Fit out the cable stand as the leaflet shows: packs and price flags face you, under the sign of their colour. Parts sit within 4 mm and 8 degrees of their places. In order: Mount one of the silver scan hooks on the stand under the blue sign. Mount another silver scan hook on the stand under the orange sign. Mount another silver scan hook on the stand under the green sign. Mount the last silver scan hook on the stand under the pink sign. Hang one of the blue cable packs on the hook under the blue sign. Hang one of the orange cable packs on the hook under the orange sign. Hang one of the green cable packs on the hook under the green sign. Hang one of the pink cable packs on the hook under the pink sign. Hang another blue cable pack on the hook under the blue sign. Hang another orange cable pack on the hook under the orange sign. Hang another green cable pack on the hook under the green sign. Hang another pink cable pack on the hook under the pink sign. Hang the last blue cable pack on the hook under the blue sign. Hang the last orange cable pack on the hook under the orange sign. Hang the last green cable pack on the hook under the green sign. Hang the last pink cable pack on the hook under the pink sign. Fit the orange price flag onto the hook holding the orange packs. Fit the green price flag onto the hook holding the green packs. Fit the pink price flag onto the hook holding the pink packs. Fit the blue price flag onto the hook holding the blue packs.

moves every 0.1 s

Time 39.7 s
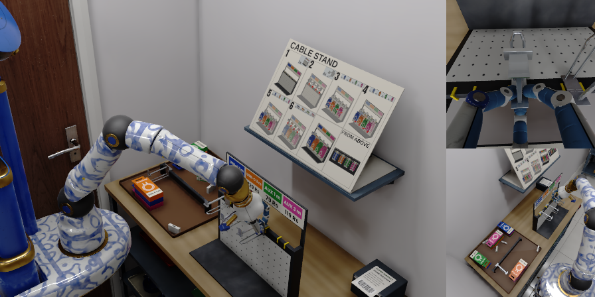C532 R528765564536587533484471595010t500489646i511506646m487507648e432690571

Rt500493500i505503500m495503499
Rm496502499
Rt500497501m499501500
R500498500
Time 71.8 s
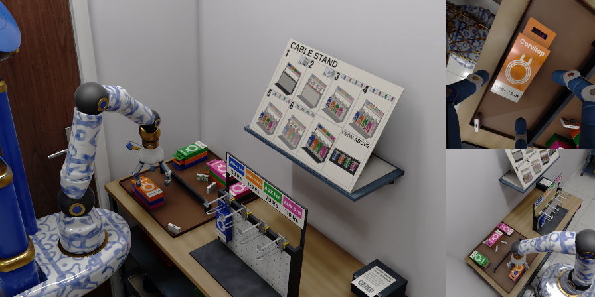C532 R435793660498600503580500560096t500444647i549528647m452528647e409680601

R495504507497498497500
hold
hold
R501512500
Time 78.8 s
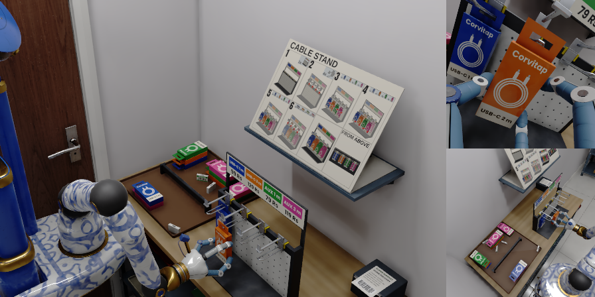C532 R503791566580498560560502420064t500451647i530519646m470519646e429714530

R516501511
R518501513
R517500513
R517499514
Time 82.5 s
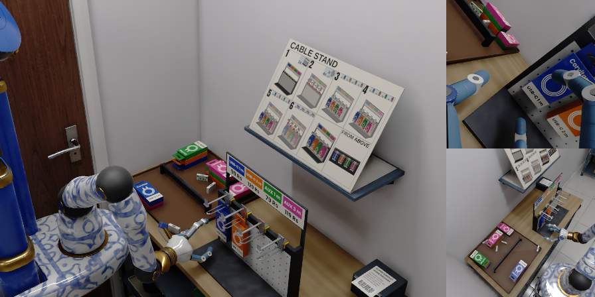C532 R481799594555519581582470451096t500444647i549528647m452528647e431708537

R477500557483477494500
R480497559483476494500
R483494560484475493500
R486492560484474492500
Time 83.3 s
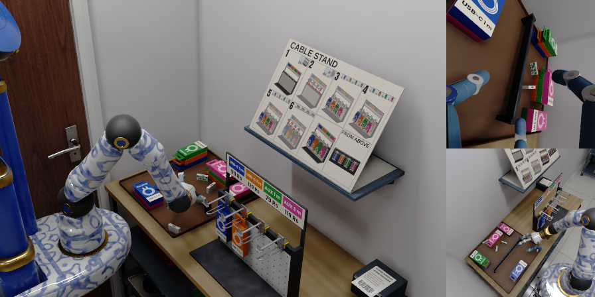C532 R467795646497553584574444538096t500444647i549528647m452528647e433691573

R497490561488473487500
R497491560489473487500
R499492559489474486500
R500492559489474485500
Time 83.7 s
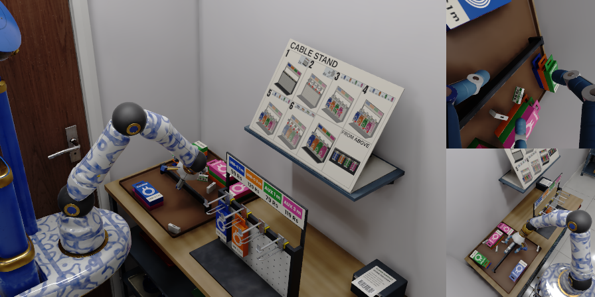C532 R465792672478570568538442572096t500444647i549528647m452528647e435690590

R501493559489474485500
R501494557489474485500
R501495555489475484500
R501496554488475484500
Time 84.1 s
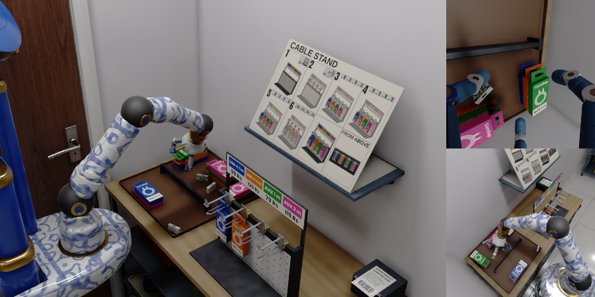C532 R466790697472585545493452587096t500444647i549528647m452528647e437696611

R500498553487476484500
R499499551486477483500
R498501549486478482500
R498503547485479481500
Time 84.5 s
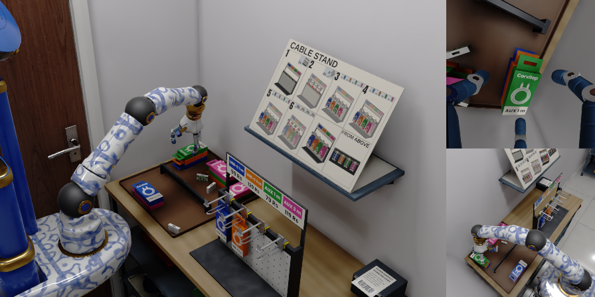C532 R466790718484597517452477585096t500444647i549528647m452528647e435709636

R498506540486481483500
R498510532488485486500
R498509519491491491500
R499505507
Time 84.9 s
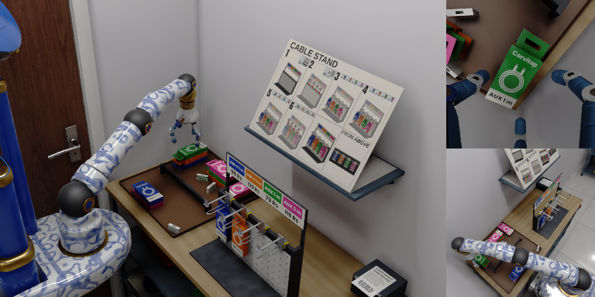C532 R465793730499600500434500575096t500444647i549528647m452528647e429732656

R501502500
hold
hold
hold
hold
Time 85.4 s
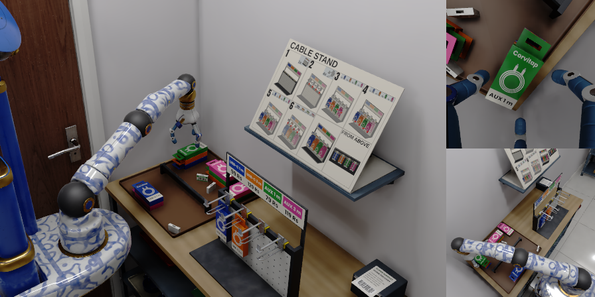C532 R466794729500600500434500576096t500444647i549528647m452528647e429733657

R501500499
hold
hold
R501501500
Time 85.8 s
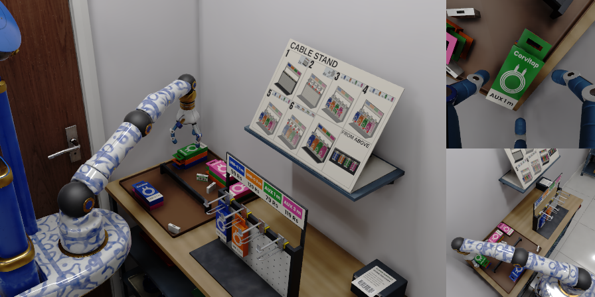C532 R466794729500600500434500576096t500444647i549528647m452528647e429733657

R502512502
R503523504500499500500t500503500i498499500m503499500
R503526504t500504500i496498500m504498500
R501521502t500507500i491495500m509495500
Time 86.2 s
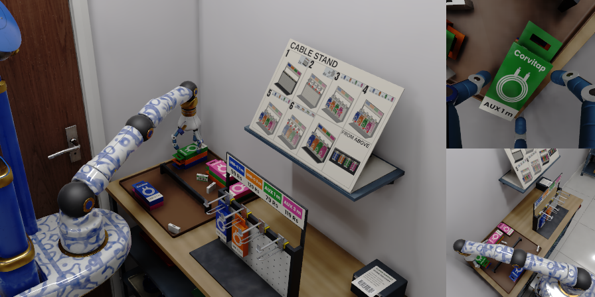C532 R467803731499600500434500575090t500447647i546527647m454527647e430738658

R500512500t500501500i498499500m502499500
Rt500499500m499501500
Ri503502500
Rt500503500i497498500m503498500
Rt500505500
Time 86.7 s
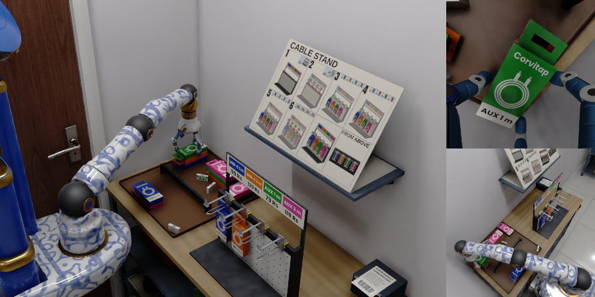C532 R467805731500600500434500575088t500448647i545526647m455526647e430738658

hold
Rt500505500i496498500m504497500
Rt500502500i498499500m502499500
Rt500506499i492496499m507496499
Rt500510499i488492498m512493498
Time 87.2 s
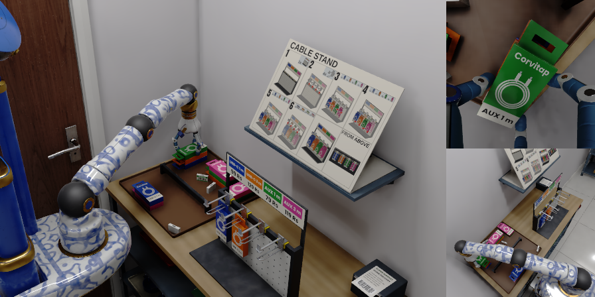C532 R467805731500600500434500575077t500452647i540524647m460523647e430738658

Rt500512498i487491497m514491497
R500497500t500515497i488490497m512490497
R500487500t500517497i492491498m508490498
R500476499t500515498i496491499m503490499
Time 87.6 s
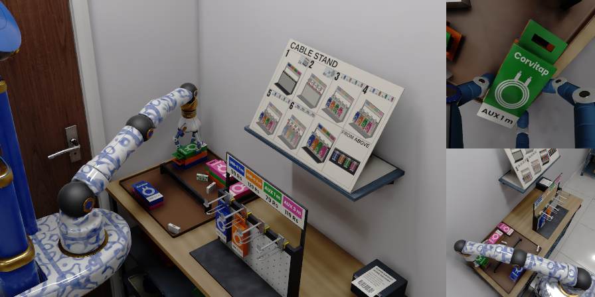C532 R467803731500600500434500575063t500453647i529521645m471521645e430738658

R500471499i494492498m506492498
R499474499
R499485499
hold
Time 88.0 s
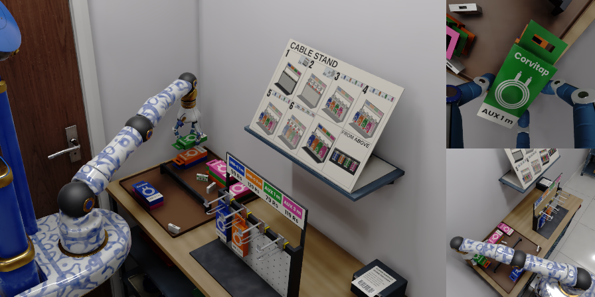C532 R467792731500600500434500575061t500453647i527521645m473521645e429740659

Rt500514498i498492499m502492499
Rt500513498i500492499m501492499
R501499499500501500500t500512498i501492500m499492500
R503497494503503503500
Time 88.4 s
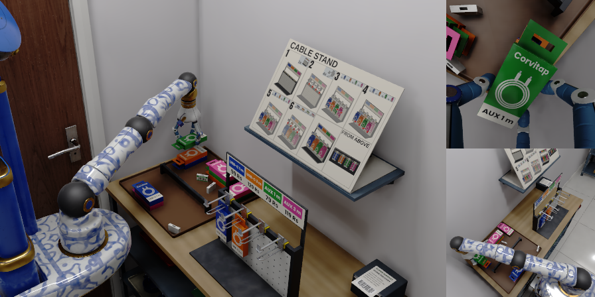C532 R467792730500600500434500575061t500453647i527521645m473521645e429740659

R504495486507506506500i501493500m499493500
R504492475510509509500t500511498
R505493467512513511500i502493500m499493500
R506494458515516513500t500510499m498493500
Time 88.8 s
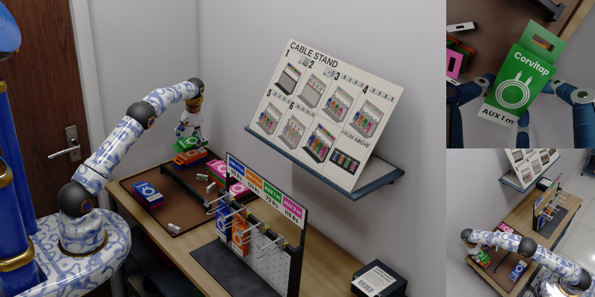C532 R469790721489598514446482582061t500453647i528521645m472521645e435716643

R505495450516519514500i502494500m498494500
R503495443516522514500i503494500m497494500
R502496440516523514500i502494499m498493499
R502496438515524513500t500512498i501493499m499493499
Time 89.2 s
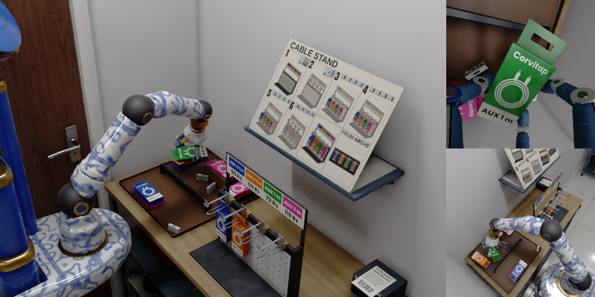C532 R470788699480588543481454586062t500452647i528521646m472521646e437697615

R501497438513524513500t500513498i500492499m500492499e488475446
R500497438511524512500t500516497i498491498m502490498
R500498438510524512500i498490498m503490498
R500499438510524512500m502490498
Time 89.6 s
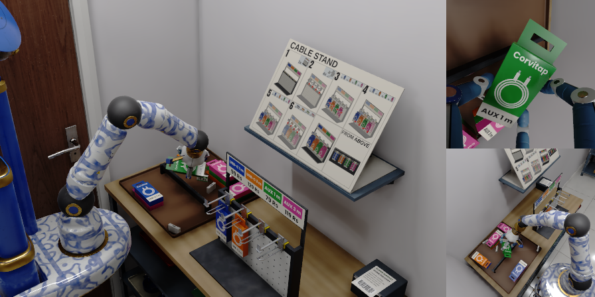C532 R470786672486576564521439576061t500452647i528520645m473520645e430687593

R500500439511524511500
R501502439511524511500
R502504439512524512500
R502507440515523513500
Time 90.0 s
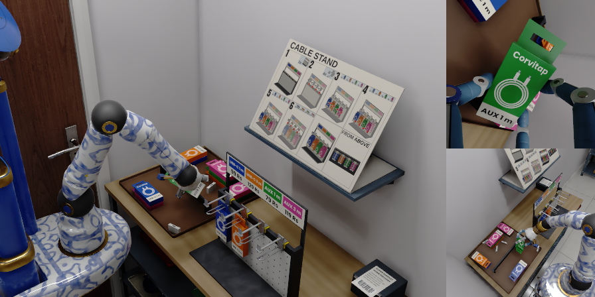C532 R471787646502562578557435550061t500452647i528520645m473520645e423684580

R503509440516522512500
R502511441517522512500
R499512443518521512500
R498512445519521511500
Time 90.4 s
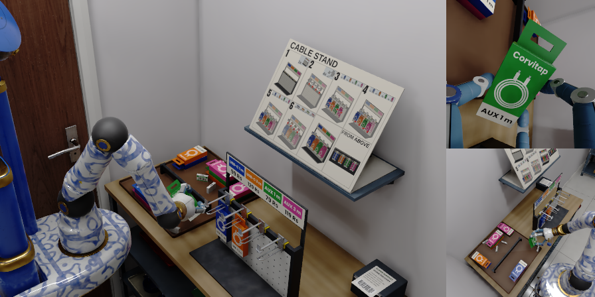C532 R472790621521542588579439510061t500452647i528520645m473520645e426689563

R497512446519521511500i500490499m501490499
R500511445518520510500
R504509444517520509500
R510507445516519508500
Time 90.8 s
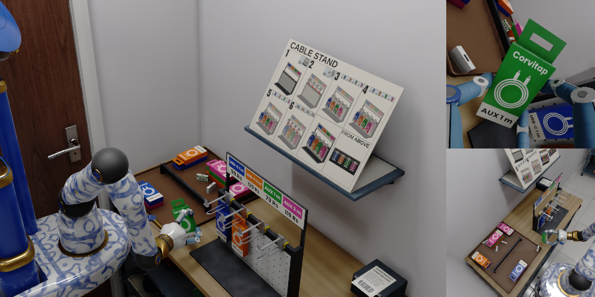C532 R474794596545522587584455468061t500452647i528520645m473520645e428701543

R516505446515517507500
R522502449514515506500
R527500452513515506500m500489498
R531498454513514506500
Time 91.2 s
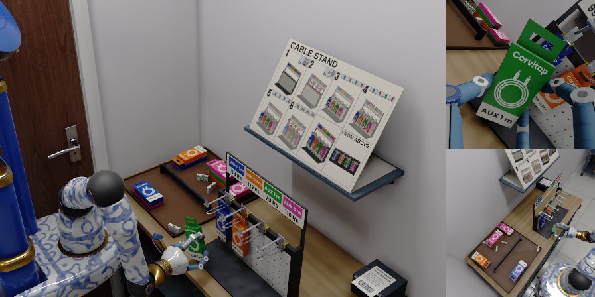C532 R483795573563510577576473441061t500452647i528520645m473520645e426709532

R535496456512513505500
R539494458512512505500e500513490
R541493461511510505500
R539492466510509504500
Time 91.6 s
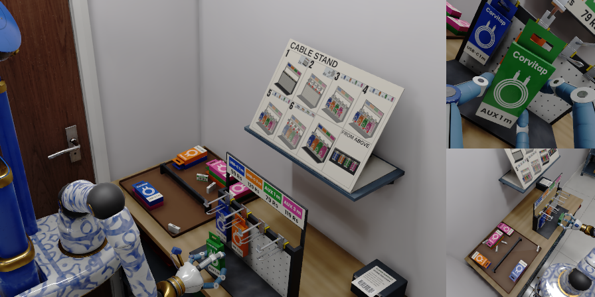C532 R500793554574502567567492426061t500452647i528520645m472519645e427716528

R536492472509508504500
R525494483506505503500i495494498m505494498
R511497494
hold
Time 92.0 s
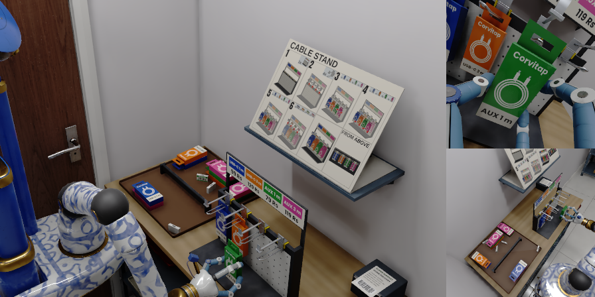C532 R510791545579500562562502421061t500452647i527521645m473521645e429719527

hold
R501499501500501500500
hold
R502499501t500514498i497493499m503493499
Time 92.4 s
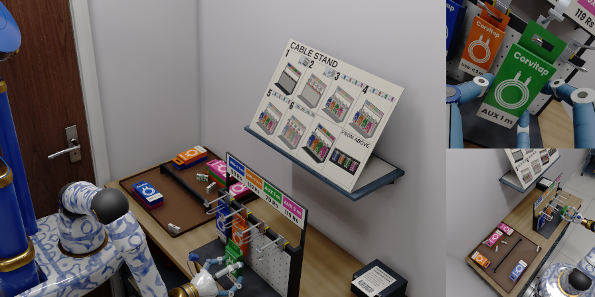C532 R510791545579500561561502421061t500453646i527521645m473521645e429718527

R507499503500501499500
R511498505
R510499506500500499500
R508499506
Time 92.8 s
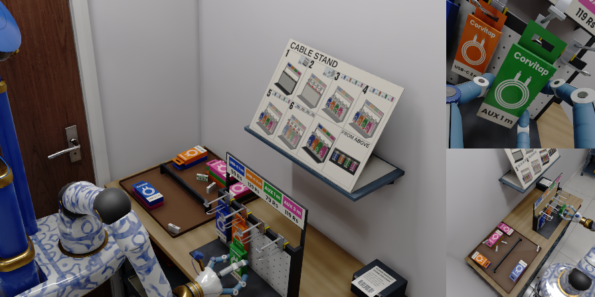C532 R514791547580499560560501420061t500453646i527521645m473521645e431719528

R507500506i497493499
R509500507
R513501509
R516501512
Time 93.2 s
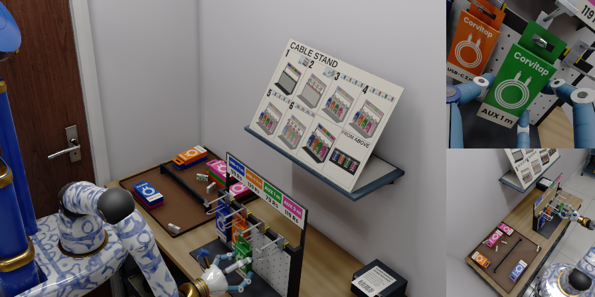C532 R518791550580499560560501420061t500453646i527521645m473521645e433720529

R517500514
R517499513
R518499513
R516499512
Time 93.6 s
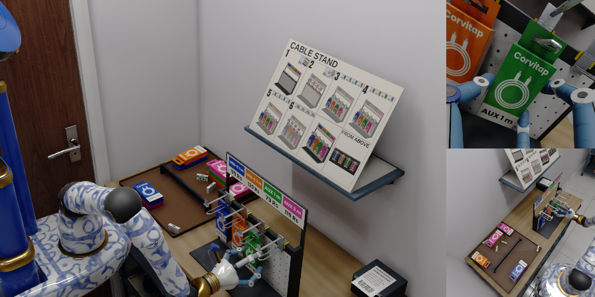C532 R526791556580499561561501420061t500453646i527521645m473521645e437721532

R510500508
R505502503
R502501501
hold
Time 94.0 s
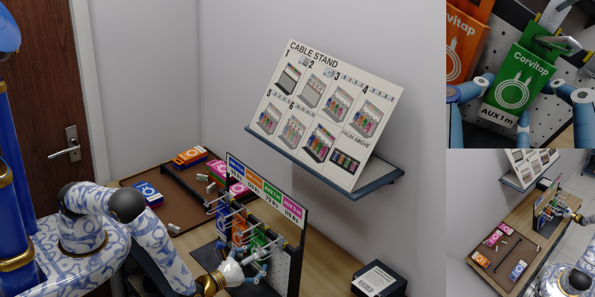C532 R529791558580499560560501420061t500453646i527521645m473521645e439722532

hold
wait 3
R499500500
R498500500
hold
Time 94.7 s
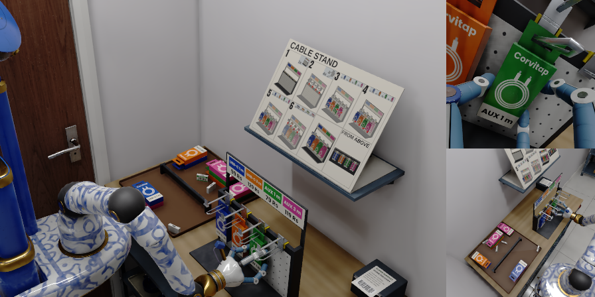C532 R529791558580499560560501420061t500453646i527521645m473521645e439722532

hold
R500500501
R499500501
R499500501
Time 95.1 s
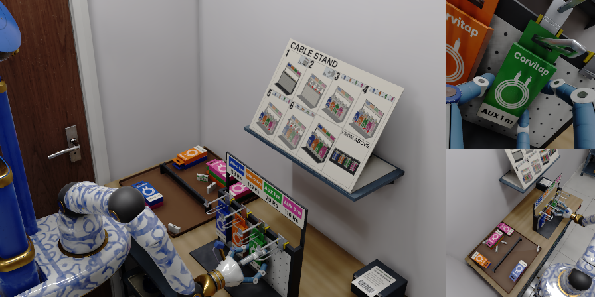C532 R528791559580499560560501420061t500453646i527521645m473521645e439721532

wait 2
R500500500t500507500i499497500m501497500
Rt500499500i499500500m501500500
Ri501500500m499500500
R500500500t500499500i502500500m498500500
Rt500499500i503501500m497501500
Rt500498500i503501500m497501500
Rt500493500i514505501m487505501
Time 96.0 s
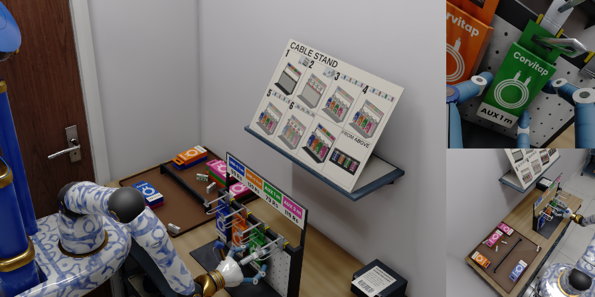C532 R528791559580499560560501420069t500449647i530523645m470523645e439722532

Rt500493500i514504501m487504501
Rt500496500i512502501m488502501
Rt500501500
R491500494t500504500
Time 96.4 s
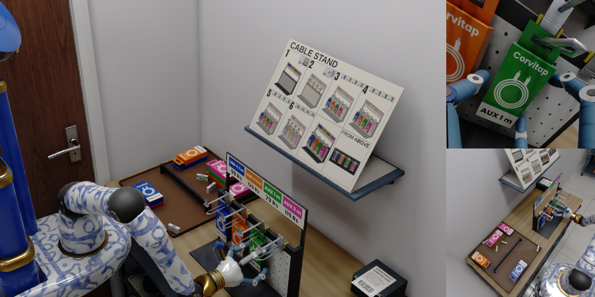C532 R528791559580499560560501420088t500445647i543526647m457526646e439722532

R479500485t500502500i504501500m496501500
R467501479499500501500t500499500i505502500m495503500
R459502479497502503500
R457506497494501505500t500498500
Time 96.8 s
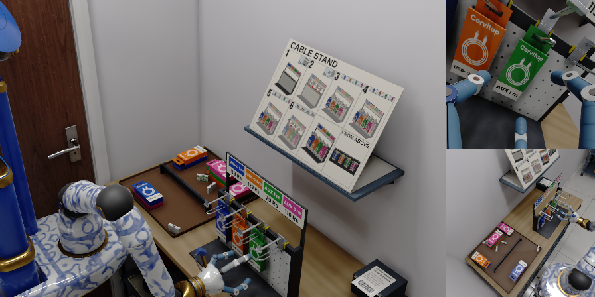C532 R513793550581504558558500419094t500445647i547527647m453528647e432718530

R460510523491497506500
R465512541491493504500m499500500
R468512548494490501500
R470510551496487498500
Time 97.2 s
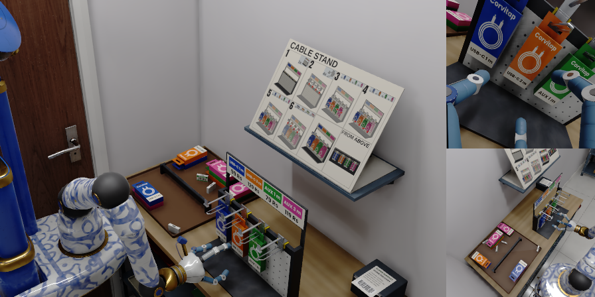C532 R497798568575513565566494426095t500444647i548528647m452528647e429711534

R472509553496486497500e506501503
R472507553495485498500
R471504553493485499500
R474502554491484501500
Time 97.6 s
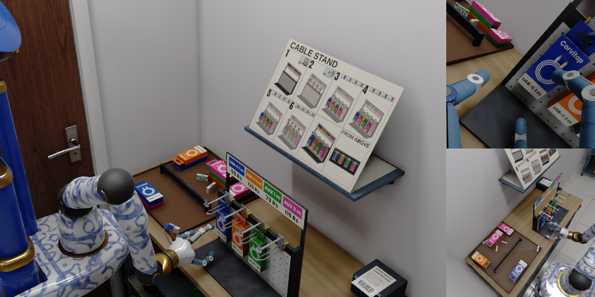C532 R484800591560518578580486442095t500444647i548528647m452528647e432710537

R479501554490483503500
R484498556488482505500
R489493558485481506500
R493488560481480505500
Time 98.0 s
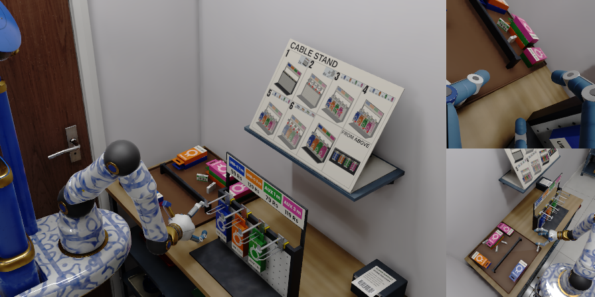C532 R477799616536538585593483469095t500444647i548528647m452528647e435699554

R496483560479480504500
R499479560478481502500
R502478560477481500500
R507479560477482498500
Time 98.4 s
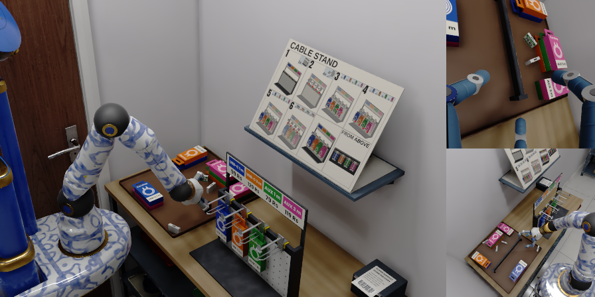C532 R476792642510566574598480504095t500444647i548528647m452528647e425685579

R513482559477482497500
R521487557478482496500
R527492556479483496500
R530497555478484496500
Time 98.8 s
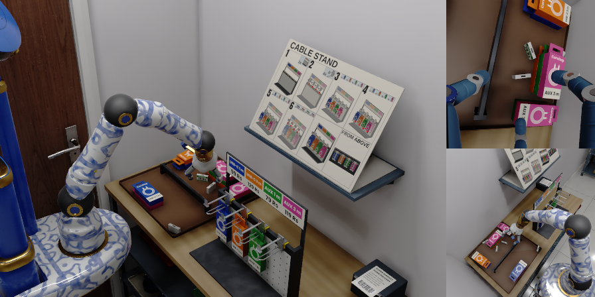C532 R486787666497587550591481538095t500444647i548528647m452528647e428687596

R532502553477486495500
R532506549476488495500
R531509545475490495500
R526512538477493495500
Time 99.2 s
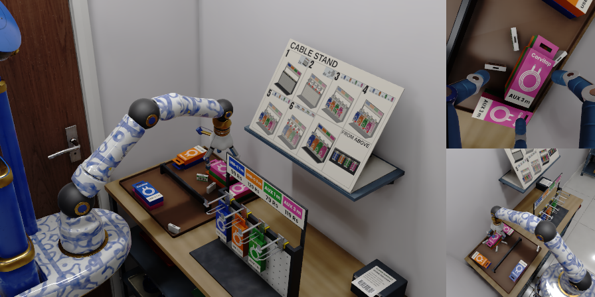C532 R500790687497599516581493559095t500444647i548528647m452528647e441704622

R519514530480496496500
R511511517487498497500
hold
R500502498
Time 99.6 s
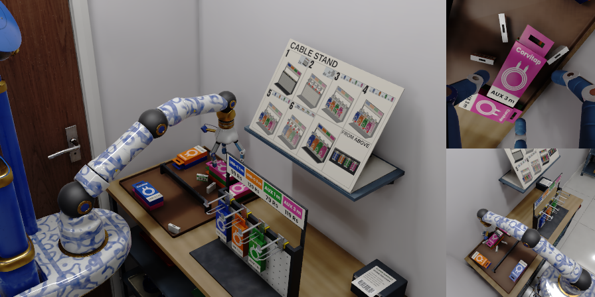C532 R504793693500600500579500562095t500444647i548528647m452528647e445721637

hold
hold
hold
R501500499
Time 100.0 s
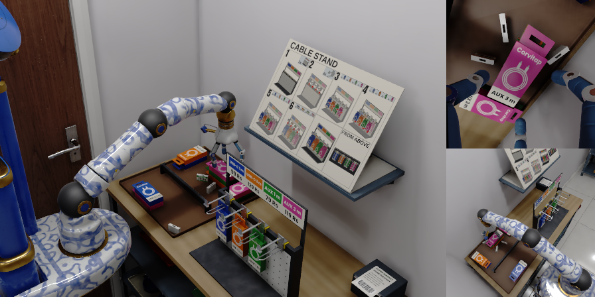C532 R504794693500600500579500562095t500444647i548528647m452528647e444721637

R501500499
hold
hold
R500513501
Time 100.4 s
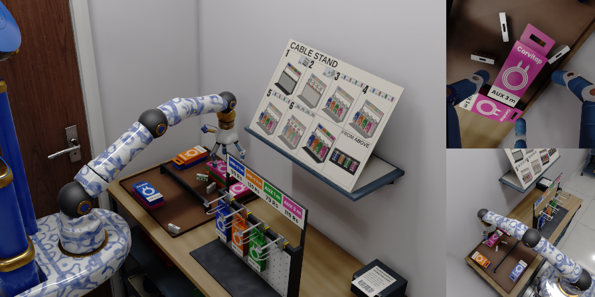C532 R504794693500600500579500562095t500444647i548528647m452528647e445721637

R501525502t500503500i498499500m503499500
R501527502i496498500m504498500
R500521500t500507500i491495500m509495500
R500512500t500501500i498499500m502499500
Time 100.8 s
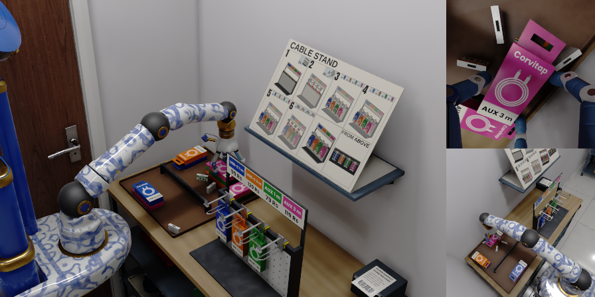C532 R504805693500600500579500562085t500449647i543525647m457525647e446725638

Ri501501500m499500500
Ri504502500
Rt500503500i497498500m503498500
Rt500505500
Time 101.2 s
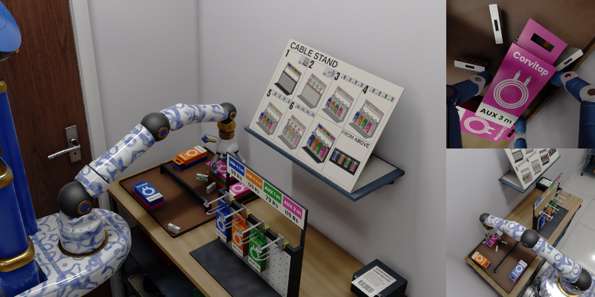C532 R504805693500600500579500562085t500449647i544525647m456525647e446725639

hold
Rt500505500i496497500m504498500
Rt500501500i499499500m501499500
Rt500505499i493496499m506496499
Rt500510498i488493498m511493498
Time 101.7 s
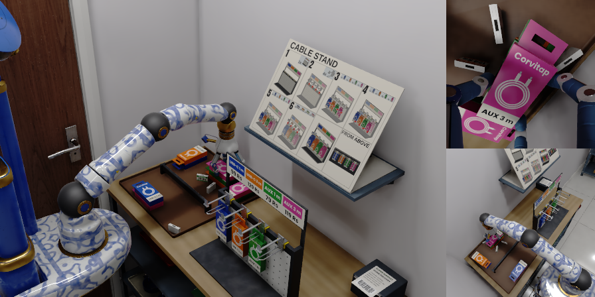C532 R504805693500600500579500562076t500452647i539523646m461523646e446725638

Rt500512498i486491497m514491497
R500497499
R500487499t500516498i491491498m509491498
R499476500i495491499m505491499
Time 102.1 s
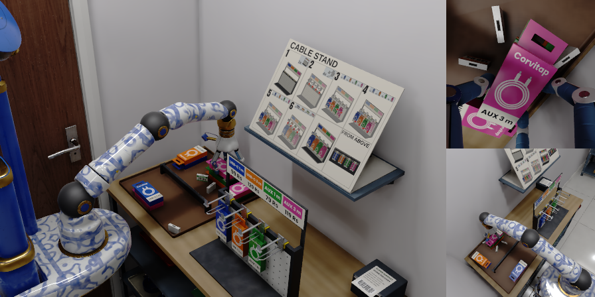C532 R504801693500600500579500562063t500453646i529521645m471521645e446724638

R499471500t500515498i497490499m503490499
R500473500
R500485500i499489499m501489499
R500495500
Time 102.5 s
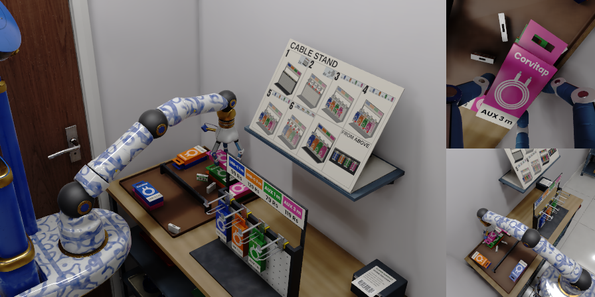C532 R504793693500600500579500562063t500453647i529521646m471521646e445722638

Ri500489499m500489499
hold
R499500498501501500500i501489499m499490499
R495499488508501501500
R489497476516500503500
